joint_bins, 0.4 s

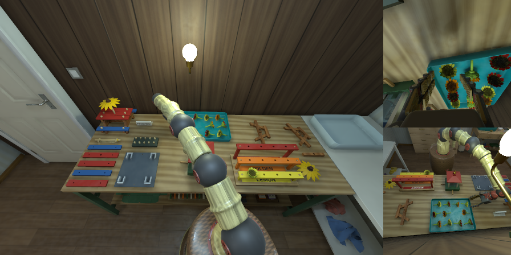R joints -7 66 13 34 -22 86 -46, 794 -16 91, -24 -40 -88, 85 -52 1, 70. Torso joints 236. Base. Camera 56 165 926, 62 -24 -75, -35 -94 0

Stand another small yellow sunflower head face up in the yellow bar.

130 127 133 132 127 121 129 130 128 128 128 128
